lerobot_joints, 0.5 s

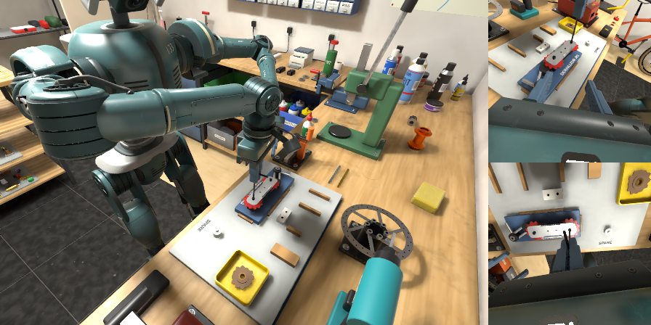R joints 104 16 -101 90 -77 82 65, 457 -14 146, 1 0 -100, 13 -99 0, 3. L joints 56 78 -80 129 -71 20 -44, 385 139 100, 34 -81 -47, -92 -39 0, 60. Torso joints 445. Base. Camera 678 -404 557, -42 65 -64, 82 57 3
{"right_j1.pos": 103.9, "right_j2.pos": 15.6, "right_j3.pos": -101.2, "right_j4.pos": 90.0, "right_j5.pos": -76.9, "right_j6.pos": 82.4, "right_j7.pos": 64.8, "right_grip.pos": 3, "left_j1.pos": 56.2, "left_j2.pos": 77.8, "left_j3.pos": -79.9, "left_j4.pos": 128.8, "left_j5.pos": -70.8, "left_j6.pos": 20.0, "left_j7.pos": -44.3, "left_grip.pos": 55, "t1.pos": 444.9, "forward.pos": 0.0, "left.pos": 0.0, "turn_left.pos": 0.0}

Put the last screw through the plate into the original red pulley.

{"right_j1.pos": 108.3, "right_j2.pos": 14.4, "right_j3.pos": -106.9, "right_j4.pos": 90.1, "right_j5.pos": -72.3, "right_j6.pos": 78.4, "right_j7.pos": 131.5, "right_grip.pos": 0, "left_j1.pos": 56.2, "left_j2.pos": 77.7, "left_j3.pos": -79.9, "left_j4.pos": 128.8, "left_j5.pos": -70.8, "left_j6.pos": 20.0, "left_j7.pos": -44.3, "left_grip.pos": 55, "t1.pos": 445.1, "forward.pos": -0.1, "left.pos": 0.1, "turn_left.pos": 0.0}
